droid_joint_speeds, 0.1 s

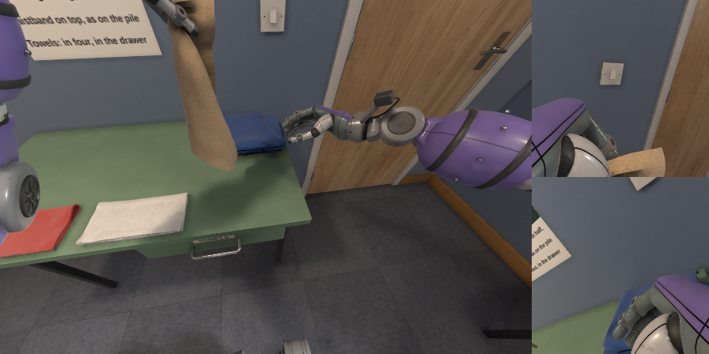R joints 91 69 -69 110 117 -19 35, 542 -128 988, -1 93 -38, 100 1 0, 42, tips 15 19 124, 21 75 126, 4 75 125, -12 76 122. L joints 103 26 -22 101 72 -91 58, 549 46 1198, -6 -71 -70, -98 18 -9, 0, tips 14 -38 125, 20 -52 126, 3 -50 125, -12 -45 121. Torso joints 368. Base. Head -9 49. Camera 182 -12 1244, 65 -10 -75, -15 -99 0

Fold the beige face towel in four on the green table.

[-0.29, -0.09, 0.27, -0.04, 0.32, 0.05, -0.34, 0.56, 0.000, 0.000, 0.000, 0.000, 0.000, 0.000, 0.000, 0.000, 0.000, 0.000, 0.000, 0.000, 0.00, 0.00, 0.00, 0.00, 0.00, 0.00, 0.00, 1.00, 0.000, 0.000, 0.000, 0.000, 0.000, 0.000, 0.000, 0.000, 0.000, 0.000, 0.000, 0.000, 0.000, 0.000, 0.000, 0.00, 0.00, 0.00]
